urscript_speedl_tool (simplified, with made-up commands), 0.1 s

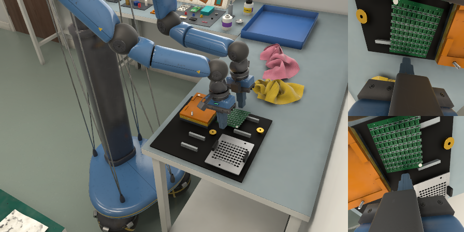R 144 785 860, 13 99 -10, 79 -17 -59, 0. L 232 785 976, 13 99 -10, -79 17 59, 0. Base. Camera 822, -3 65 76, 100 5 0

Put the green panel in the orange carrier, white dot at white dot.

right: speedl(in_tool([0.019, -0.003, 0.028, 0.00, 0.00, 0.00]), a=5)
right: rq_move(255)
left: speedl(in_tool([0.018, 0.002, 0.026, 0.00, 0.00, 0.00]), a=5)
left: rq_move(254)
set_base([0.000, 0.000, 0.00])
